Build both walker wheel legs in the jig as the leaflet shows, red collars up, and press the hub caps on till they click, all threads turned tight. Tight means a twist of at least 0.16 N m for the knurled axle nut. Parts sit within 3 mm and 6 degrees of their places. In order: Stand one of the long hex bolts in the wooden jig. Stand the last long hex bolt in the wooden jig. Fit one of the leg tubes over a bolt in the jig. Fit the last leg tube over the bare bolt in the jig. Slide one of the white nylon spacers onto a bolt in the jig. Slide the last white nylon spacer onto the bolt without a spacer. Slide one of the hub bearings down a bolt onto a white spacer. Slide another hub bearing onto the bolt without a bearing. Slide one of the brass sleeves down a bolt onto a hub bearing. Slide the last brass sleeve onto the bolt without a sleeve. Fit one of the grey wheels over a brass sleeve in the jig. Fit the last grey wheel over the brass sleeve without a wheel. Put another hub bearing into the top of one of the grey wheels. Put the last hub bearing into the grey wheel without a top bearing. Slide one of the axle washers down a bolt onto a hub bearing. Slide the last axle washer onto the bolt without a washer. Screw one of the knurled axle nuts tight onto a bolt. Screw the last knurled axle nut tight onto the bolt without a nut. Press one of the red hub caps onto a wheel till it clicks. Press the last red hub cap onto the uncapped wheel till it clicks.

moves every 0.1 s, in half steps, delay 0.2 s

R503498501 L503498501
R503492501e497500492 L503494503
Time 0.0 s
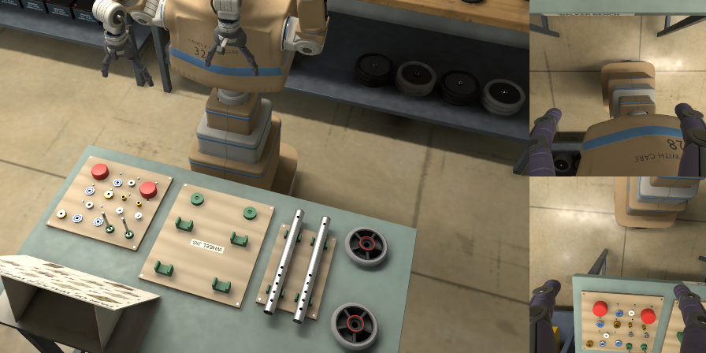C554 R401775546500600500597500474126t500426646i500574647e380707599 L480763544500600500403500526126t500575646i500426647e533702564

R501482504e493496485 L501482504e499484503
R501468504e490484484 L501468504e499470504
R503454503e498468488 L501454504e497458509
R503442501e509454495 L503442501e496450518
R503442501e513452500 L503442501e494450519
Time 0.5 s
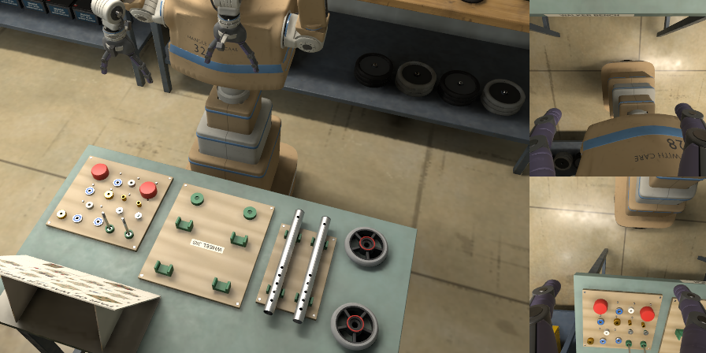C554 R401771546500600500597500474126t500426646i500574647e379706597 L480759545500600500403500526126t500575646i500426647e533698565

R503448501e508454499 L503448501e497454509
R503450501e506454498 L503452501e497454505
R501454502e501456497 L503456501e500456500
R501454502e501456497 L501454502e499456503
R503454503e504456499 L501454502e499456503
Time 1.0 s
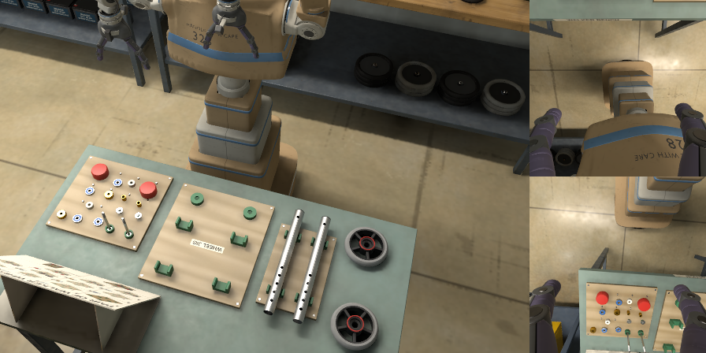C554 R401757546500600500597500474126t500426646i500574647e381694597 L481745544500600500403500526126t500575646i500426647e533686569

R503452501e504456499 L503452501e499454504
R503456501e501458497 L503456503e502456499
R503464501e494460496 L503464501e506458492
R503476501e494472494 L503478501e505468490
R501490502 Le503486495
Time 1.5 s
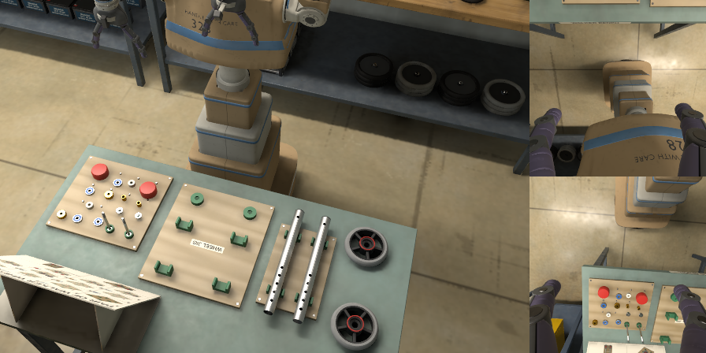C554 R401747546500600500597500474126t500426646i500574647e381682597 L480734544500600500403500526126t500575646i500426647e533674570

hold
hold
hold
R503496503
B502501502
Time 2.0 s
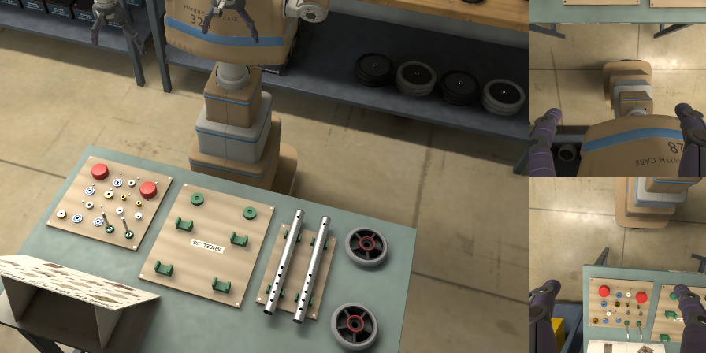C554 R401745546500600500597500474126t500426646i500574647e380679597 L481733544500600500403500526126t500575646i500426647e534670569

B507504507
B515509514
B523515522
B530520530
B536524537
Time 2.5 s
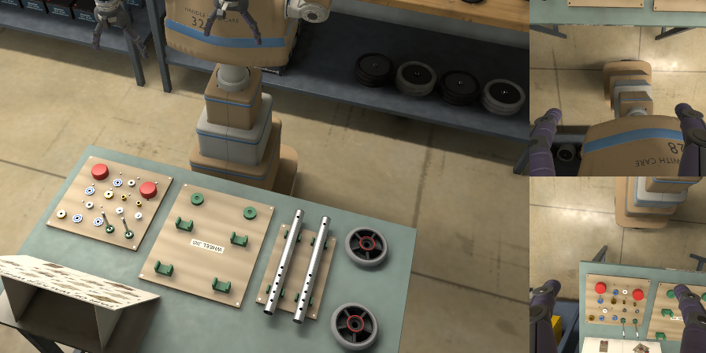C554 R404745540500600500597500476126t500426646i500574647e382679591 L483732540500600500403500524126t500575646i500426647e536670567

B540527541
B544529544
B546530545
L503498501 B544529544
B542528542
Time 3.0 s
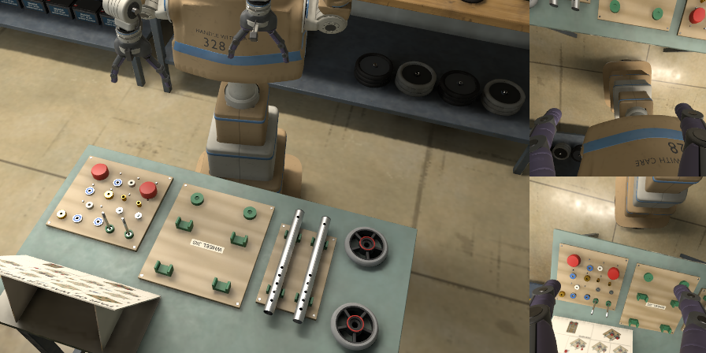C554 R424745508500600500600500490126t500426646i500574647e393679558 L503733519500600500400500510126t500575646i500426647e550670554

B538525538
B533522533
B525517526
B518512518
B509506509
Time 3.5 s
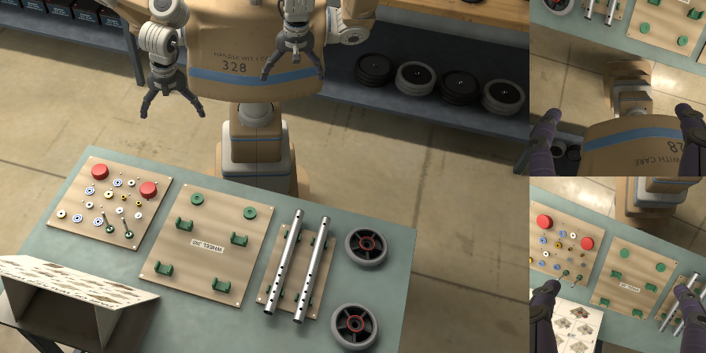C554 R448745479500600500600500504126t500426646i500574647e410679524 L524733501500600500400500496126t500575646i500426647e566670542

hold
hold
hold
hold
hold
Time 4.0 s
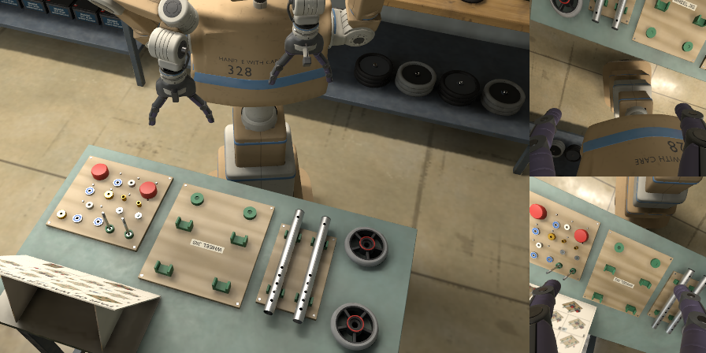C554 R452745476500600500600500506126t500426646i500574647e415679517 L527732500500600500400500494126t500575646i500426647e570670540

hold
hold
R496528499500496500500t500502500i500498500e487508494 L523520499500498500500t500498500i500502500
R489562493500492500500t500512500i500488500e474516486 L546546491t500488500i500512500
R485590488500490500500e463532472 L566566482500496500500t500488500i500512500
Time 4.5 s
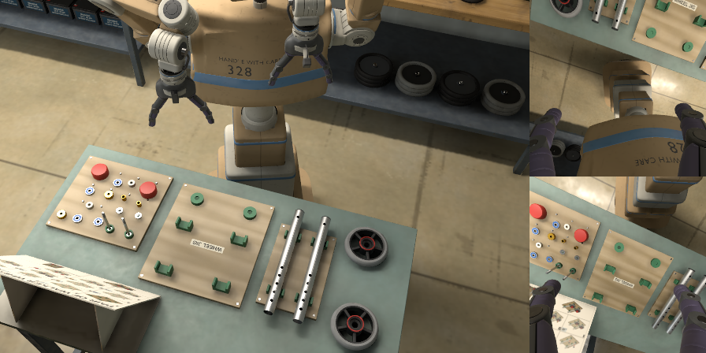C554 R452745475500600500600500507126t500426646i500574647e415679517 L528733499500600500400500494126t500575646i500426647e570670540

R484600489500488500500t500511500i500489500e460544463 L575572479500494500500t500489500i500511500
R480610490499486498500t500507499i500490499e463552458 L580578481500494500500t500493500i500511500
R478608491497486499500t500506500i500489500 L579580484498494501500t500494500i500511500
R478608491497486499500t500505500i500489500 L579580484t500495500i500511500
R477608489498486501500t500506500i500488500 L580578481499496498500t500494500i500511500
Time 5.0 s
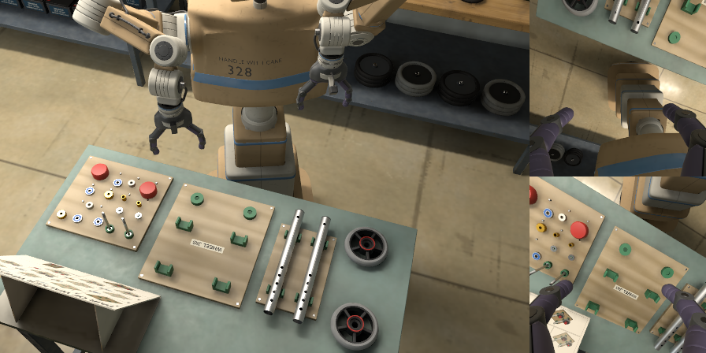C554 R447771472500600501599500517100t500441646i500557647e407687509 L545751494500600501401500489100t500559646i500442647e588676530

R473606482498486501500t500507500i500489500e480570454 L578578482499494498500t500493500i500511500
R463600477498484501500t500508500i500489500e473576458 L580580481499494498500t500493500i500511500
R443574462497484499500t500508500i500488500e466572474 L578578480498494501500t500492500i500511500
R422550450497484499500t500508500i500488500e463558489 L578580480498494501500t500492500i500512500
R409526442498486501500t500508500i500488500e470540498 L578578482t500492500i500505500
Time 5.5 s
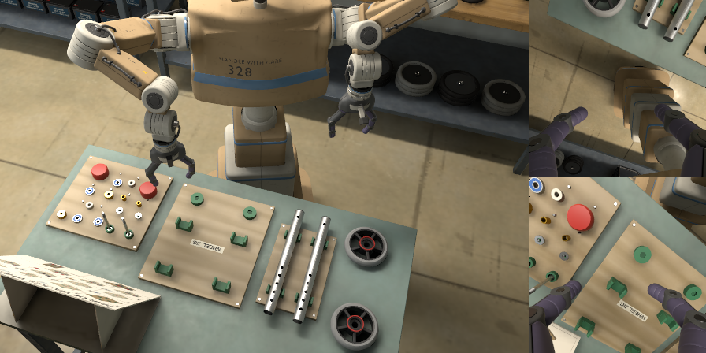C554 R439798467500600501595500530074t500451646i500541647e401704498 L566773488500600501401500485074t500550646i500459647e605687525

R403510438498486501500t500508500i500488500e478534497 L580580481499496498500t500492500i500505500e549564481
R402504436498486501500t500511500i500488500 L582580479497494499500t500490500i500503500
R407502438499486503500t500512500i500488500 L580578479497494499500t500498500i500507499e540568488
R423500448499488503500t500512500i500494500 L580578479497494499500t500488497i500522494e537570492
R443498462498492501500t500512500i500495500e512520485 L576576481497494499500t500496499i500505499e533570493
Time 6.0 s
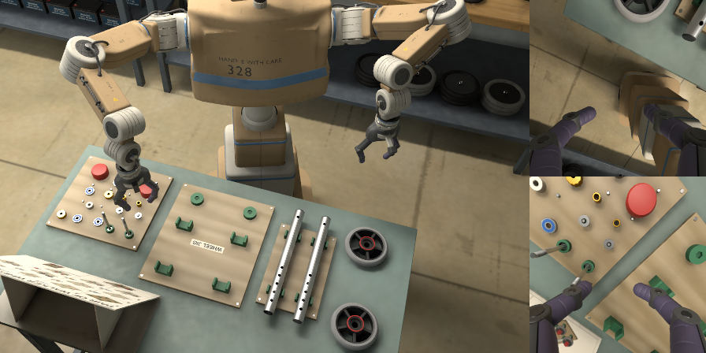C554 R416805451501600501591499542043t500464646i500524647e393714497 L586794483499600501402499480052t500537647i500468647e619702521

R470496481496496501500t500509500i500499500e505518490 L563562485t500485497i500515496e524556496
Rt500507498i500487496 L549546488497498499500t500501501i500488503e516542497
Rt500505500i500499500 L525522494i500490502
Rt500508498i500489496
Rt500515495i500482492
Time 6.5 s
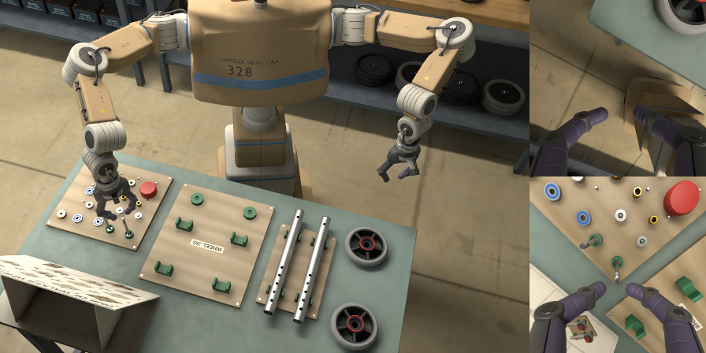C554 R406805444500600500588500547018t500479645i500514646e394718495 L602811478499600500403500477032t500527645i500478645e627717521

R499498503t500500501i500504501
Rt500496502
hold
R501496504t500497501 L499496503
L499494504
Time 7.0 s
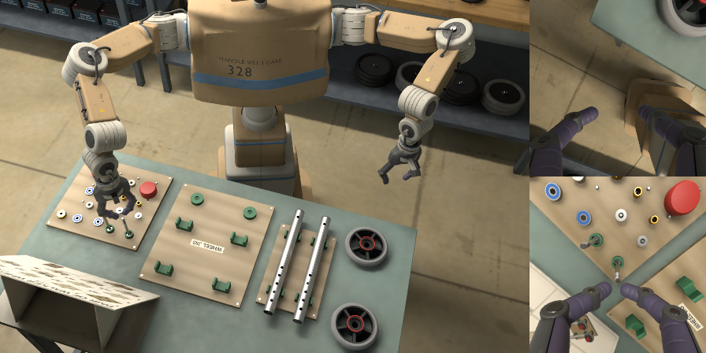C554 R406805444500600500588500547013t500484646i500513645e394718495 L602811478500600500403500477045t500531646i500470646e627718521

R499496504
R499496504
hold
hold
R499516503
R497536503
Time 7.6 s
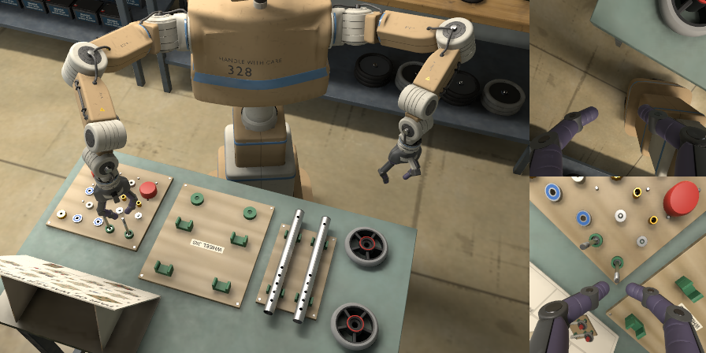C554 R406805444500600500588500547018t500482646i500517646e394717496 L602810478500600500403500477045t500531646i500470646e627718522

R497544503
R499538503e501536489
R501522504
R499508504
hold
